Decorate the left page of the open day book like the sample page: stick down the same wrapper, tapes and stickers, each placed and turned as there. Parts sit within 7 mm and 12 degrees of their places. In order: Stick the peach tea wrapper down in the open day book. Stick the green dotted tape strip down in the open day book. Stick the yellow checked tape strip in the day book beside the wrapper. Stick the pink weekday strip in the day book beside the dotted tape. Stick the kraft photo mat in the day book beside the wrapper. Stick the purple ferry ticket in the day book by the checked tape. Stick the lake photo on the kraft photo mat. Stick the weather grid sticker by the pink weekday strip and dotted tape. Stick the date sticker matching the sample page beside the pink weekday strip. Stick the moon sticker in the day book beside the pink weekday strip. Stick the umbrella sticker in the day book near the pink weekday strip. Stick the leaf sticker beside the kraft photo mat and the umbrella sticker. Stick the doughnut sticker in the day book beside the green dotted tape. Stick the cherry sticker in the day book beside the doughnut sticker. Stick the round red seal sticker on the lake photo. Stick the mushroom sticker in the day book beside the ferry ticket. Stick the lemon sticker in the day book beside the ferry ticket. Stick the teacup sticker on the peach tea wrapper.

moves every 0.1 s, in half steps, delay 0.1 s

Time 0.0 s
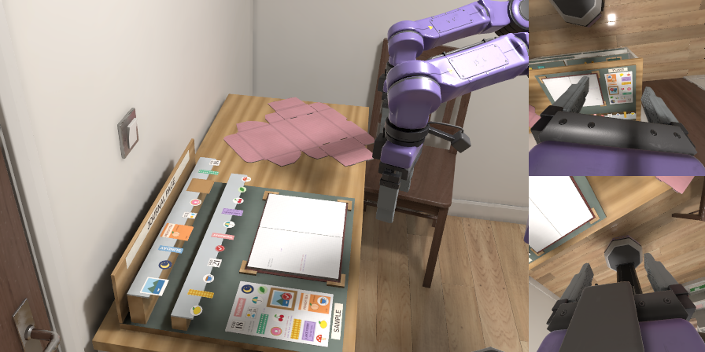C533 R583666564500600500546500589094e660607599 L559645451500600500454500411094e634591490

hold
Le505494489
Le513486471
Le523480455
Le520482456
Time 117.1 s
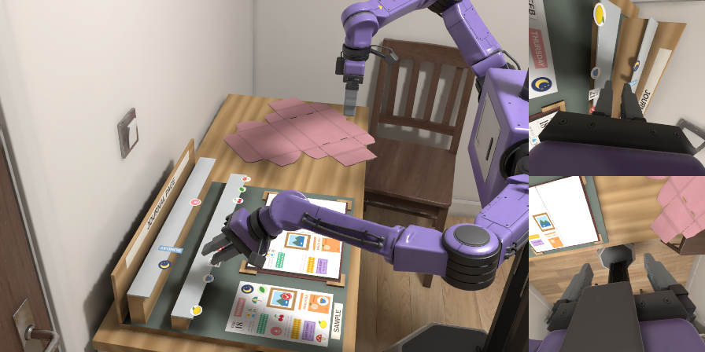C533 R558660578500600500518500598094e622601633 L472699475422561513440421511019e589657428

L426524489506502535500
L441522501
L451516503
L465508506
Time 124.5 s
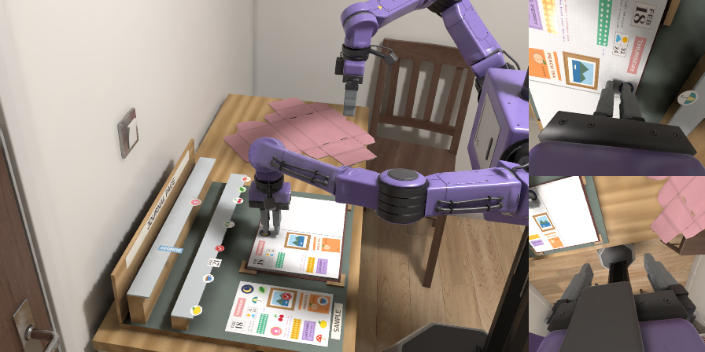C533 R558660578500600500518500598094e622601633 L509719522506600498402506518016e568653467

L480468496511500558500
L472474495512500562500
L466480496513500565500
L461486496513500565500
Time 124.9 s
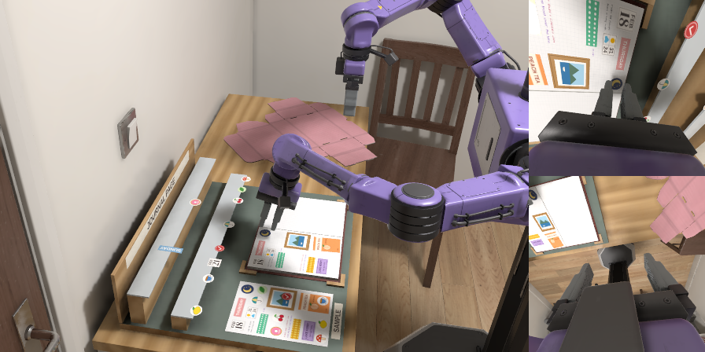C533 R558660578500600500518500598094e622601633 L506714521473596504406472518019e572653453

L461490496513500565500
L461494496511500564500
L461498496511500564500
L461504498511500566500
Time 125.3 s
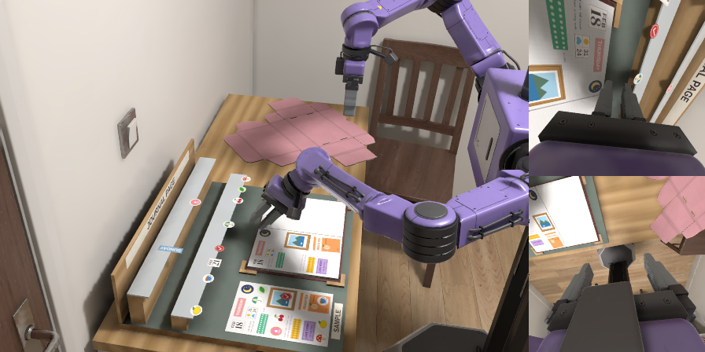C533 R558660578500600500518500598094e622601633 L499712520437577511424436514019e577657444

L462508501511502564500
L464510501511502554500
L466510502508502540500e510556503
L465512504e505552512
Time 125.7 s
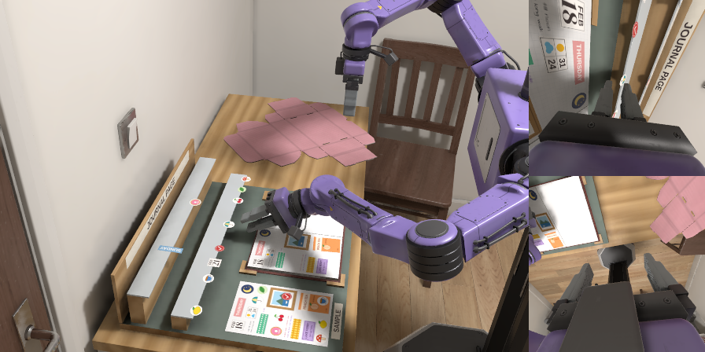C533 R558660578500600500518500598094e622601633 L492713520413547516454412509019e579664441

L465512506e501544517
L467504504e497528518
L475498505e498520514
L487496502499500502500e500512506
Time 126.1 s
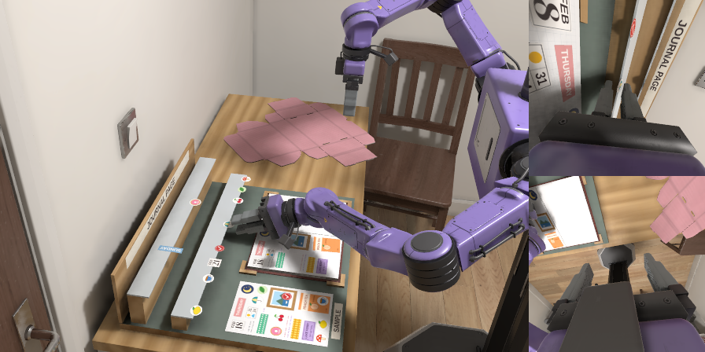C533 R558660578500600500518500598094e622601633 L485714521409539517462408507019e579672444

L494496500e499504504
hold
hold
hold
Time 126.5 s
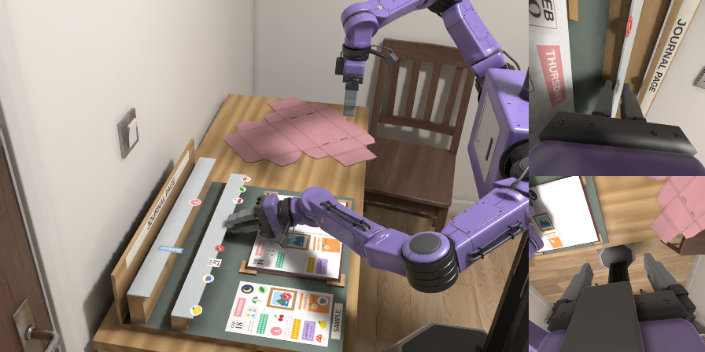C533 R558660578500600500518500598094e622601633 L484714522409538517463407508019e579674445

L502500501500500500481
hold
hold
hold
L500504500
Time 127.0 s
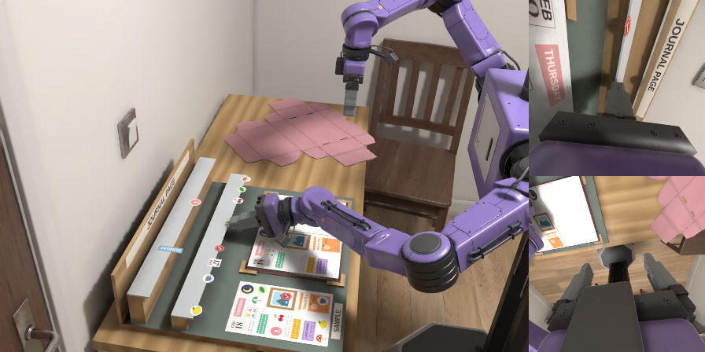C533 R558660578500600500518500598094e622601633 L484713522409537517464407508000e579673444

L500494500
L505482497499500496500
L525478493498500487500
L552476487495498475500
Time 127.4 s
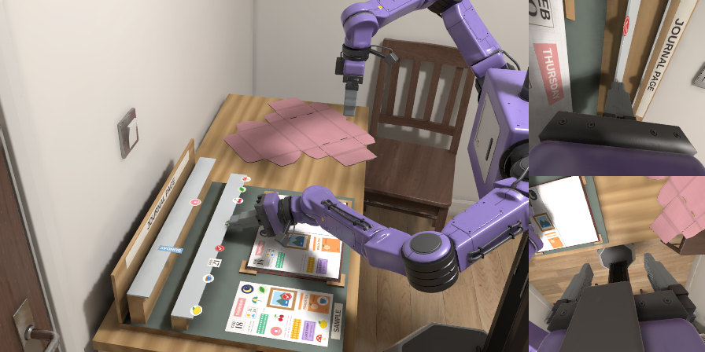C533 R558660578500600500518500598094e622601633 L484712522409538517463407508000e579673444

L577488480492498460500
L589496475489498446500
L594512475490500438500
L591524476489500436500
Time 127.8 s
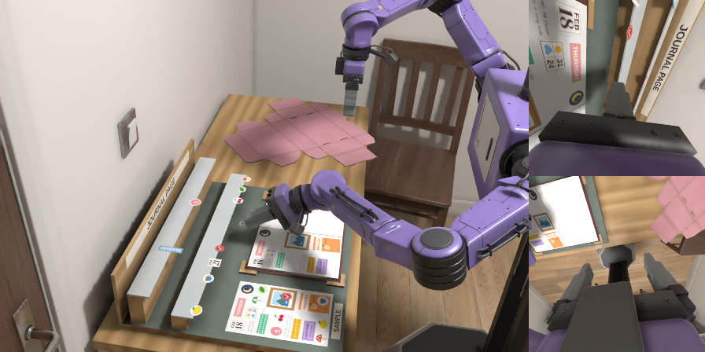C533 R558660578500600500518500598094e622601633 L495709518419556514445417511000e581666439

L573532481491500447500
L548530488492500464500
L523522495496500480500
L507510498499500491500
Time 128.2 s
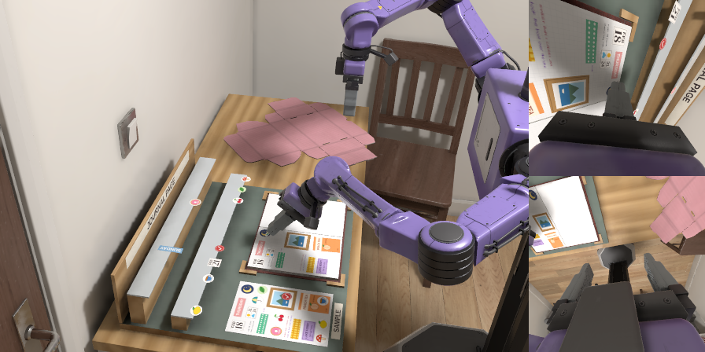C533 R558660578500600500518500598094e622601633 L509714515441580510421440515000e582661436

hold
hold
hold
L501508498
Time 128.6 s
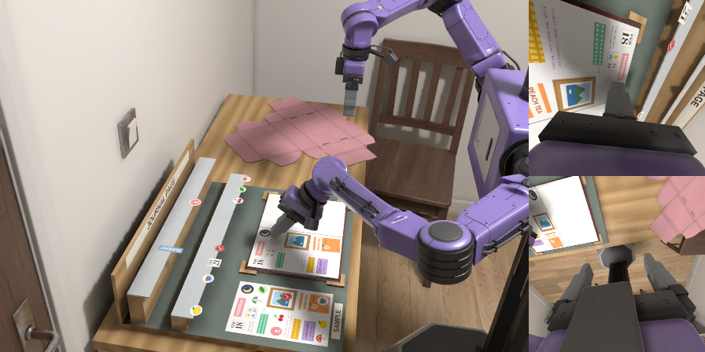C533 R558660578500600500518500598094e622601633 L510715515444582510419443515000e582661437

L501516498499500497500
L503520497497500484500
L505516497494500467510
L508512500492500453507
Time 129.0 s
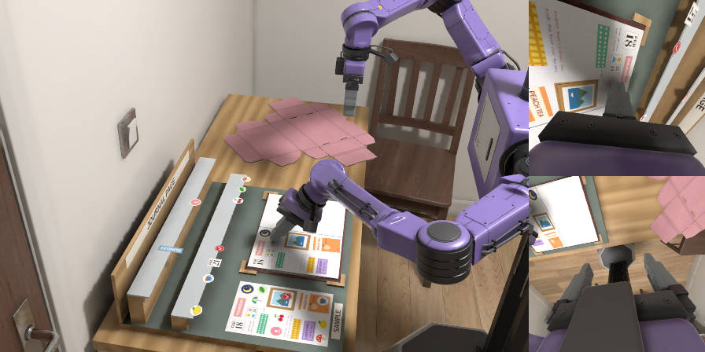C533 R558660578500600500518500598094e622601633 L510718514448585509416448516000e581661437

L511512499491500449508
L508508500490500451500
L507506498492500451504
L506508500492500453500
